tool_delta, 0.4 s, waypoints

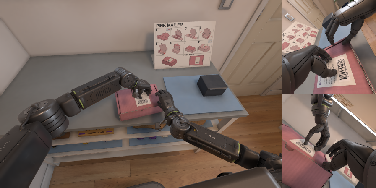R 88 530 404, -20 70 68, -16 -71 69, 26, tips 13 22 104, 17 60 105, 3 61 105, -10 61 102, -23 63 92. L 17 538 435, 1 100 1, -83 2 -56, 32, tips 14 -16 105, 17 -61 105, 3 -62 105, -11 -62 102, -23 -64 92. Base. Head -11 50. Camera 622, 0 77 64, 100 0 0

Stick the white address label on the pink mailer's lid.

R500497503500500500521t500479501m500500500l500500500 L459486502500500500499t498498499i500500500m501500501r500500500l500500500 B500501500
